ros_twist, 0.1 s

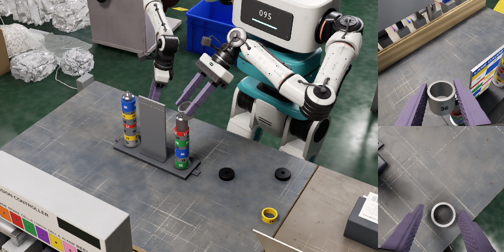R 363 -320 46, 20 -17 -97, -65 -76 0, 63. L 512 -2 264, 69 -19 -70, -32 -95 -6, 47. Base. Camera 1426 886 1187, -57 -54 -62, -69 72 1

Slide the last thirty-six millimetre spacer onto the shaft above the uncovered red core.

right_twist: {linear: {x: 0.000, y: 0.000, z: 0.000}, angular: {x: 0.00, y: 0.00, z: 0.00}}
right_gripper: {position: 0.063}
left_twist: {linear: {x: 0.000, y: 0.000, z: 0.000}, angular: {x: 0.00, y: 0.00, z: 0.00}}
left_gripper: {position: 0.041}
cmd_vel: {linear: {x: 0.000, y: -0.002}, angular: {z: -0.01}}
